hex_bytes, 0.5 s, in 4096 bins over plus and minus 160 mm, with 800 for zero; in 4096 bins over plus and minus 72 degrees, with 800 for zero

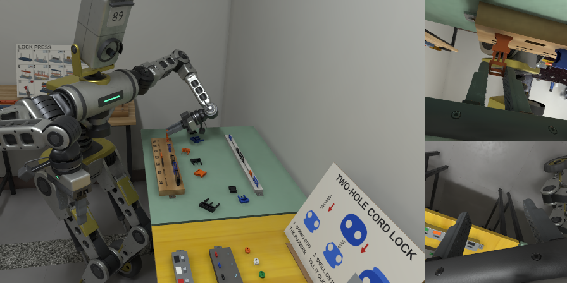R -296 568 706, 0 100 0, -76 0 65, 70. L -145 715 1488, -87 45 -19, 22 0 -98, 21. Base. Camera 790, 3 45 89, 100 -7 0

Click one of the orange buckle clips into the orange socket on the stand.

8008008008008008005D18497FF8018007A97FFFFF800800800
